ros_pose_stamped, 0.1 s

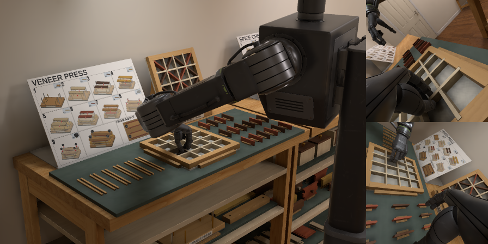R 381 -412 163, 0 0 -100, 86 50 0, 81, tips 13 -8 104, 20 84 105, 5 87 105, -9 33 56, -18 32 50. L 467 -101 36, -1 -11 -99, 35 93 -11, 3, tips 13 -33 105, 18 -49 106, 3 -48 105, -8 -34 56, -18 -33 50. Base. Camera -320 1216 705, 48 -80 -35, -86 -51 0
right_pose: {position: {x: 0.3806, y: -0.4124, z: 0.1626}, orientation: {x: 0.498, y: 0.867, z: 0.002, w: 0.001}}
right_gripper: {position: 0.0806}
right_thumb: {thumb_x: 0.0127, thumb_y: -0.0080, thumb_z: 0.1039}
right_index: {index_x: 0.0196, index_y: 0.0843, index_z: 0.1052}
right_middle: {middle_x: 0.0054, middle_y: 0.0866, middle_z: 0.1053}
right_ring: {ring_x: -0.0085, ring_y: 0.0334, ring_z: 0.0556}
right_little: {little_x: -0.0179, little_y: 0.0324, little_z: 0.0501}
left_pose: {position: {x: 0.4669, y: -0.1012, z: 0.0359}, orientation: {x: 0.178, y: 0.982, z: -0.057, w: 0.003}}
left_gripper: {position: 0.0029}
left_thumb: {thumb_x: 0.0130, thumb_y: -0.0330, thumb_z: 0.1047}
left_index: {index_x: 0.0181, index_y: -0.0491, index_z: 0.1055}
left_middle: {middle_x: 0.0032, middle_y: -0.0478, middle_z: 0.1051}
left_ring: {ring_x: -0.0083, ring_y: -0.0342, ring_z: 0.0556}
left_little: {little_x: -0.0181, little_y: -0.0332, little_z: 0.0497}
base: {forward: 0.0000, left: 0.0000, turn_left: 0.000}

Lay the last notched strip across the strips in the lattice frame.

right_pose: {position: {x: 0.3957, y: -0.4076, z: 0.1601}, orientation: {x: 0.463, y: 0.886, z: 0.004, w: 0.019}}
right_gripper: {position: 0.0599}
right_thumb: {thumb_x: 0.0127, thumb_y: 0.0042, thumb_z: 0.1044}
right_index: {index_x: 0.0197, index_y: 0.0717, index_z: 0.1056}
right_middle: {middle_x: 0.0054, middle_y: 0.0745, middle_z: 0.1053}
right_ring: {ring_x: -0.0086, ring_y: 0.0336, ring_z: 0.0561}
right_little: {little_x: -0.0174, little_y: 0.0324, little_z: 0.0502}
left_pose: {position: {x: 0.4670, y: -0.1003, z: 0.0351}, orientation: {x: 0.177, y: 0.983, z: -0.057, w: 0.003}}
left_gripper: {position: 0.0042}
left_thumb: {thumb_x: 0.0130, thumb_y: -0.0328, thumb_z: 0.1047}
left_index: {index_x: 0.0181, index_y: -0.0507, index_z: 0.1056}
left_middle: {middle_x: 0.0032, middle_y: -0.0493, middle_z: 0.1051}
left_ring: {ring_x: -0.0083, ring_y: -0.0343, ring_z: 0.0552}
left_little: {little_x: -0.0180, little_y: -0.0332, little_z: 0.0496}
base: {forward: 0.0000, left: -0.0001, turn_left: 0.000}
